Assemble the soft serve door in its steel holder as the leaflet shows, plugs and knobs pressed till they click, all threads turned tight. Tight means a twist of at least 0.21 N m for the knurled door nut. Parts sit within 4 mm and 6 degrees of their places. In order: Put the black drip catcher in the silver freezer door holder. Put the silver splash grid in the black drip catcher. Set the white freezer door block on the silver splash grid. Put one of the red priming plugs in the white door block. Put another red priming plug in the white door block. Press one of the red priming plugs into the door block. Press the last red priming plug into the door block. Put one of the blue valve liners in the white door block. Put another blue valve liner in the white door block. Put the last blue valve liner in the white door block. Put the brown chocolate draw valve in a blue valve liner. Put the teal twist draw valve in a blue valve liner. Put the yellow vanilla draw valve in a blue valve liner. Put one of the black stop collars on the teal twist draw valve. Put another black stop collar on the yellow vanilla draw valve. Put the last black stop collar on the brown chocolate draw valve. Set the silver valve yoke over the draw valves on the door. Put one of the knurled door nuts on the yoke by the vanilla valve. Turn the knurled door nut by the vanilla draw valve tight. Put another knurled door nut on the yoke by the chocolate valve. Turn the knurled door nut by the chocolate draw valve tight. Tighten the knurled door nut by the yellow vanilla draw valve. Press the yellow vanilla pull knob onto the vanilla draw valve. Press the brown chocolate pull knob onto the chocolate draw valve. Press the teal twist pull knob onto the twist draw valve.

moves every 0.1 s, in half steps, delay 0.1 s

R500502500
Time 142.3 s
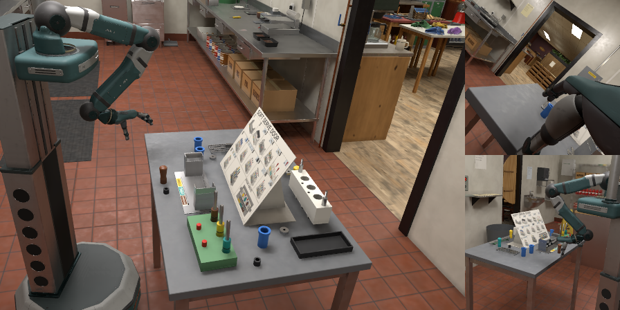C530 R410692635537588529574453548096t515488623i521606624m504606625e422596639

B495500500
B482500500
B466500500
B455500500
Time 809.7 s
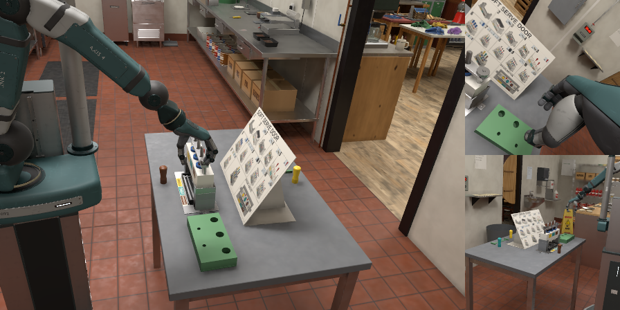C530 R481646497500600500598500521051t515514624i521579626m504580625e385541473

R498502502 B500500472
B500500486
R500502502 B504500496
B513500501
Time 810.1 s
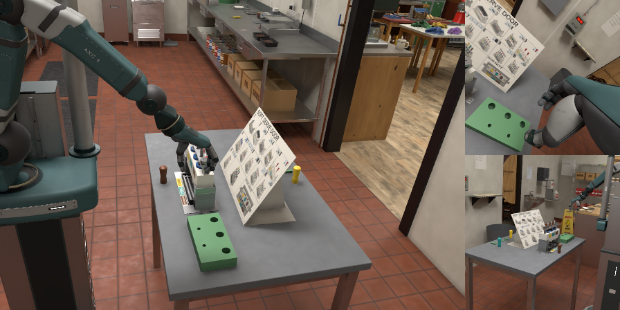C530 R481647489500600500599500514051t515514624i521579626m504580625e384541471

B525500502
B536500502
B547500502
B555500502
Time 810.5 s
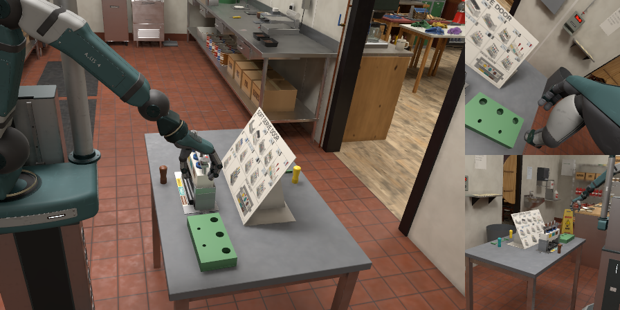C530 R485646478500600500599500515051t515514624i521579626m504580625e387541462

B561500502
B565500502
B567500502
B567500502
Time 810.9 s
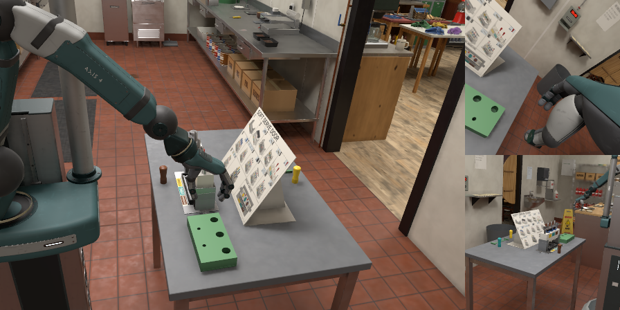C530 R493647454500600500599500515051t515514624i521579626m504580625e394541438

B565500502
B559500502
B552500502
B543500502
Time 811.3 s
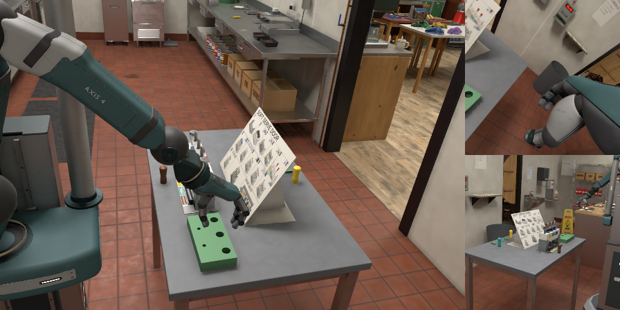C530 R501647429500600500599500516051t515514624i521579626m504580625e403541412

B533500502
B522500501
B510500500
B504500502
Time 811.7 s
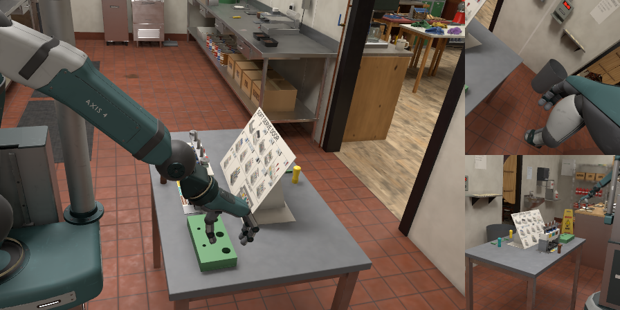C530 R505647417500600500599500516051t515514624i521579626m504580625e407541398

B505500508
B510500516
B515501523
R500502500 B520501529
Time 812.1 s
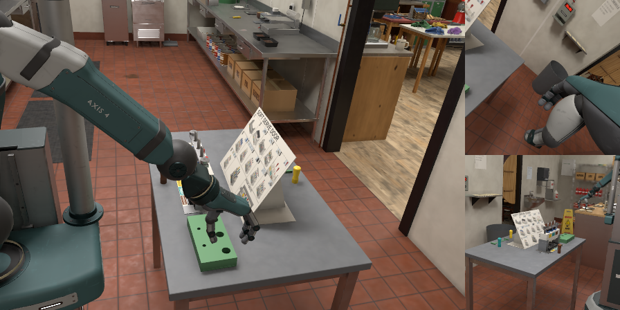C530 R505647419500600500598500519051t515514624i521579626m504580625e408541396

B524501535
B528501541
B532502548
B536502554
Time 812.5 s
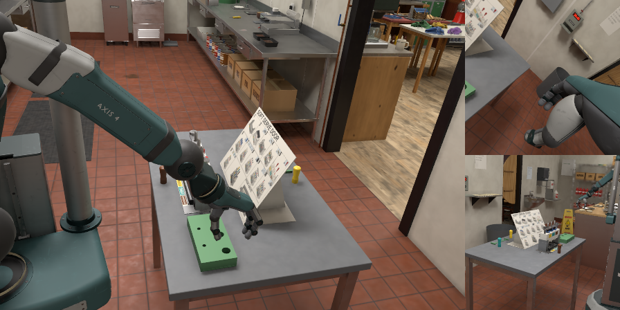C530 R507646422500600500595500530051t515514624i521579626m504580625e413541390

B540502559
R500502500 B543503563
R500502500 B546503569
B549503571
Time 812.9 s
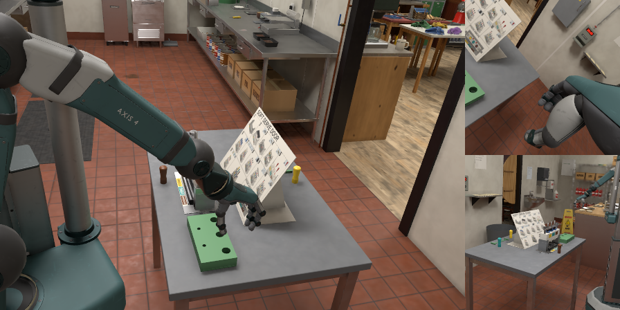C530 R510646428500600500588500547051t515514624i521579626m504580625e423541380

B551504575
B553504579
R499502502 B555504581
B556505582
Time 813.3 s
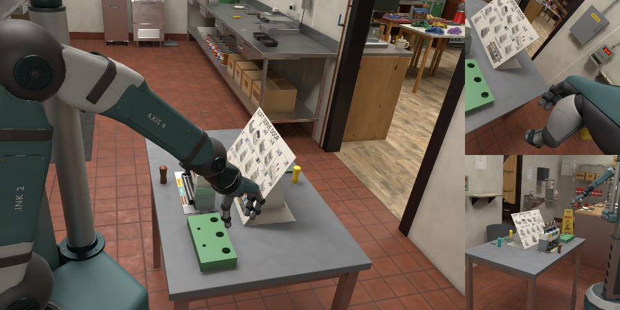C530 R511646436500600500575500566051t515514624i521579626m504580625e437541369

B557505585
B558505584
B558505585
R500502500500500500500 B558505586
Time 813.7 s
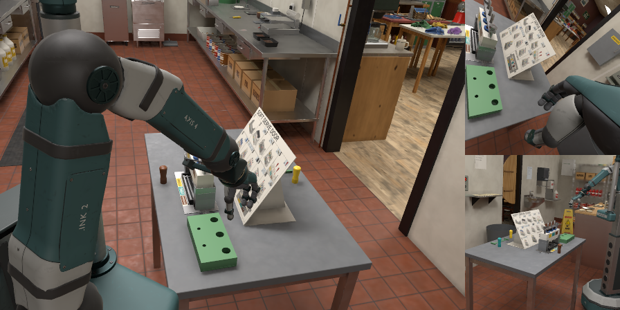C530 R511646445500600500556500583051t515514624i521579626m504580625e456541362

B557505584
B556505582
B555505580
B554505578
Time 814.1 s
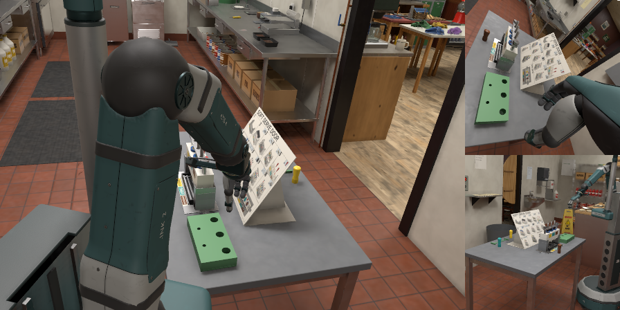C530 R508646454500600500534500594051t515514624i521579626m504580625e476541359

B551504575
B549504571
B546504568
B543504563
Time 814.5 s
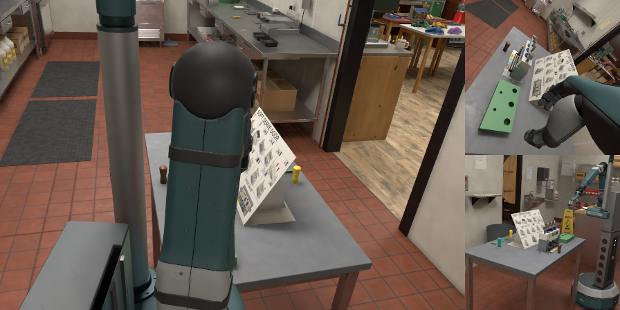C530 R504646461500600500512500599051t515514624i521579626m504580625e494541361

R500502500 B540503557
B537503551
R500502500 B533502546
B529502539
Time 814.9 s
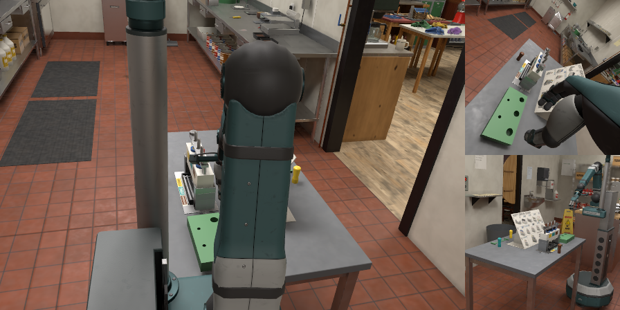C530 R500646465500600500493500600051t515514624i521579626m504580625e508541366

B525502532
R500502500 B520501526
B515501518
B511501514
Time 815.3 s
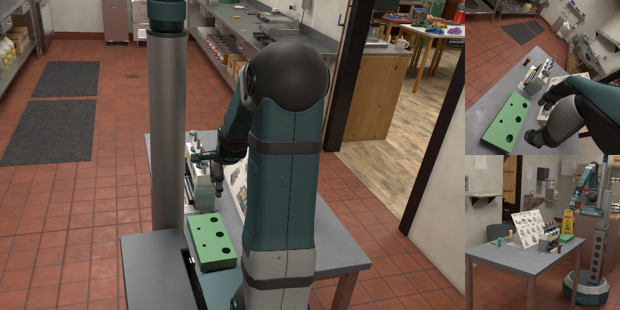C530 R498647468500600500484500599051t515514624i521579626m504580625e517541370

R500502498 B507501510
hold
hold
hold
